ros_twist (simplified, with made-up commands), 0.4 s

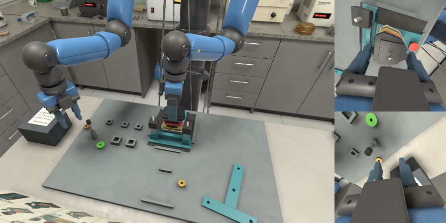R 538 -317 990, 0 0 -100, 87 -50 0, 40. L 418 7 996, 0 0 -100, -100 -6 0, 82. Base. Camera 908 93 1445, -71 -16 -68, -21 98 -1

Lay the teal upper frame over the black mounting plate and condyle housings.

right_twist: {linear: {x: 0.000, y: 0.000, z: 0.000}, angular: {x: 0.00, y: 0.00, z: 0.00}}
right_gripper: {position: 0.040}
left_twist: {linear: {x: 0.165, y: 0.070, z: 0.098}, angular: {x: -0.15, y: -0.26, z: 1.16}}
left_gripper: {position: 0.052}
cmd_vel: {linear: {x: 0.000, y: 0.000}, angular: {z: 0.000}}
